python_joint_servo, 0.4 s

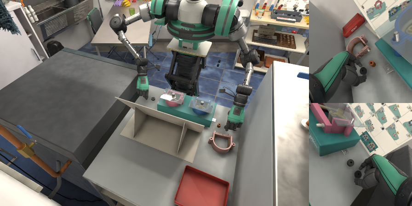R joints 58 60 -90 117 32 -44 50, 411 -139 22, -1 0 -100, 88 47 -1, 18, tips 15 24 125, 15 70 126, 7 43 74, -10 40 66, -21 39 59. L joints -8 39 7 105 36 -59 6, 446 392 22, 1 0 -100, -100 -2 -1, 17, tips 15 -24 124, 15 -69 126, 7 -43 74, -10 -40 66, -21 -39 60. Torso joints 365. Base. Camera 1126 275 834, -61 -30 -73, -42 91 -2
right.servo_j([1.004, 1.048, -1.578, 2.041, 0.557, -0.767, 0.866])
right.gripper.move(0.018)
right.move_thumb(0.015, 0.024, 0.125)
right.move_index(0.015, 0.070, 0.126)
right.move_middle(0.007, 0.043, 0.074)
right.move_ring(-0.010, 0.040, 0.066)
right.move_little(-0.021, 0.039, 0.059)
left.servo_j([-0.138, 0.686, 0.116, 1.826, 0.627, -1.025, 0.111])
left.gripper.move(0.017)
left.move_thumb(0.015, -0.024, 0.124)
left.move_index(0.015, -0.069, 0.126)
left.move_middle(0.007, -0.043, 0.074)
left.move_ring(-0.010, -0.040, 0.066)
left.move_little(-0.021, -0.039, 0.060)
torso.move(0.365)
base.move(0.000, 0.000, 0.000)

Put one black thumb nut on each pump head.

right.servo_j([1.021, 1.044, -1.611, 2.032, 0.541, -0.751, 0.888])
right.gripper.move(0.017)
right.move_index(0.015, 0.069, 0.126)
right.move_middle(0.007, 0.043, 0.073)
right.move_ring(-0.010, 0.040, 0.065)
right.move_little(-0.022, 0.039, 0.059)
left.servo_j([-0.140, 0.680, 0.111, 1.818, 0.621, -1.012, 0.108])
left.move_middle(0.007, -0.044, 0.074)
left.move_little(-0.021, -0.039, 0.059)
